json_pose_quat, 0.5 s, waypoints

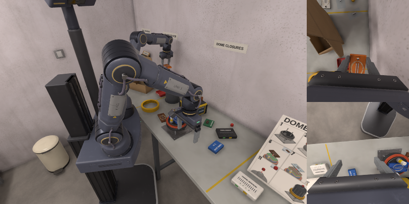R 407 -187 1031, -1 -1 -100, -43 90 0, 100. L 435 623 1094, -5 20 -98, 96 29 1, 50. Base. Camera 233 -689 1548, 4 84 -54, 99 -9 -7
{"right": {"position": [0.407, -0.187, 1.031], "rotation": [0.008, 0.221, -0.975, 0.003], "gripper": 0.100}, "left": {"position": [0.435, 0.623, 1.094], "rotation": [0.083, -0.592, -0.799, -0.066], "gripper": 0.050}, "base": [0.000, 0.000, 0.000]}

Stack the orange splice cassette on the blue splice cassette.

{"left": {"position": [0.440, 0.418, 1.082], "rotation": [0.084, -0.559, -0.823, -0.060], "gripper": 0.040}}
